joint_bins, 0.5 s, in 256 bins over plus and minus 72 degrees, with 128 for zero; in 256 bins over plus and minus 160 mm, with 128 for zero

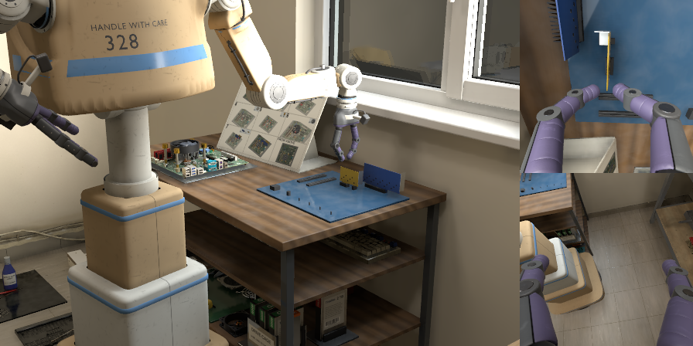R joints 24 90 -24 117 -52 34 153, 324 -311 369, 19 74 -65, 93 -35 -12, 126, tips 0 -74 146, 0 74 147. L joints 6 22 81 77 -20 -98 22, 118 677 99, 0 2 -100, -11 -99 -2, 14, tips 0 15 146, 0 -15 146. Torso joints 626. Base. Camera 1281 -862 651, -67 68 -30, 71 70 -1

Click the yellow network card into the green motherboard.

128 128 128 128 128 128 128 255 128 128 128 128 128 128 128 130 126 122 127 132 125 29 128 128 128 128 128 128 128 128 128 128
